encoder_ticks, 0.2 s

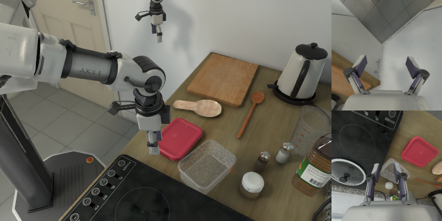R joints 160 52 105 -60 -57 38, 479 -512 1096, 7 -2 -100, 40 92 1, 36. L joints 119 0 68 0 -51 0, 680 247 1013, 0 0 -100, 0 100 0, 96. Torso joints 737. Camera 385 -929 1609, 21 70 -68, 96 -28 0
3864,2643,3241,1360,1399,2485,36,3404,2048,2821,2047,1467,2050,96,737

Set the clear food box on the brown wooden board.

3788,2616,3190,1363,1481,2628,36,3404,2048,2821,2047,1467,2049,96,737
